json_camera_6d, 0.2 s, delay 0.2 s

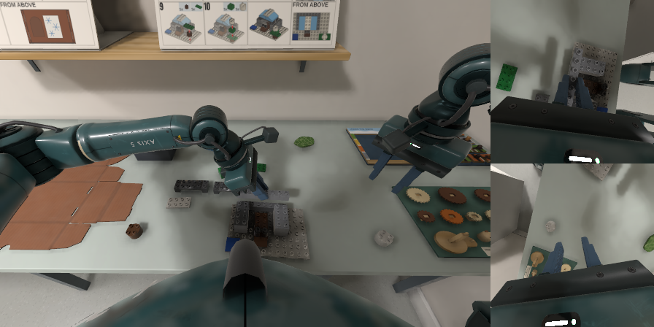R 290 34 388, 1 69 72, -63 -55 54, 35. L 42 67 458, 50 63 59, -7 72 -70, 14. Base. Head 0 46. Camera 459, 0 -70 -72
{"right": {"position": [0.290, 0.034, 0.388], "rotation": [-0.775, 0.462, -0.431, -0.632, -0.553, 0.543], "gripper": 0.035}, "left": {"position": [0.042, 0.067, 0.458], "rotation": [0.863, -0.303, -0.404, -0.074, 0.715, -0.695], "gripper": 0.014}, "base": [0.000, 0.000, 0.000], "head": [0.000, 0.799]}

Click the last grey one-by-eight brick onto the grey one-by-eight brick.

{"right": {"position": [0.290, 0.034, 0.389], "rotation": [-0.775, 0.462, -0.432, -0.632, -0.553, 0.543], "gripper": 0.035}, "left": {"position": [0.042, 0.075, 0.467], "rotation": [0.867, -0.295, -0.402, -0.078, 0.715, -0.695], "gripper": 0.000}, "base": [0.000, 0.000, 0.000], "head": [-0.001, 0.799]}
